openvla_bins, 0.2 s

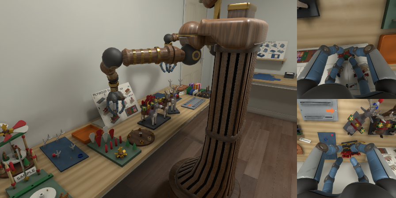R 184 -269 1668, 3 94 34, -99 8 -12, 44, tips 0 -31 179, 32 0 179, 0 32 179, -31 0 179. L -257 104 1426, 2 94 35, 4 35 -94, 34, tips 0 27 178, 27 0 179, 0 -26 178, -26 0 179. Base. Camera 711, -2 -93 -35

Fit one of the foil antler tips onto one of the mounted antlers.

130 114 164 128 128 128 57 128 128 128 128 128 128 128 128 128 128 128 128 128 128 128 128 128 128 44 128 128 128 128 128 128 128 128 128 128 128 128 128 128 128
